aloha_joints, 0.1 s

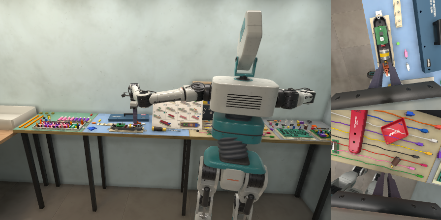R joints 80 41 -86 130 -98 93 -107, 320 -130 99, 0 0 -100, 28 -96 0, 12. L joints 112 113 -110 83 82 -90 72, 210 692 78, 0 0 -100, 98 19 0, 20. Torso joints 383. Base. Camera -1134 178 712, 91 20 -35, 22 -98 2
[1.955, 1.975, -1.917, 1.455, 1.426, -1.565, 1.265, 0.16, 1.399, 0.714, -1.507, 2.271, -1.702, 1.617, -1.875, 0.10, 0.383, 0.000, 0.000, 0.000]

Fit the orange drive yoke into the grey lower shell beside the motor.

[1.954, 1.974, -1.923, 1.454, 1.428, -1.559, 1.264, 0.11, 1.399, 0.714, -1.507, 2.271, -1.702, 1.617, -1.875, 0.10, 0.383, 0.000, 0.000, 0.000]
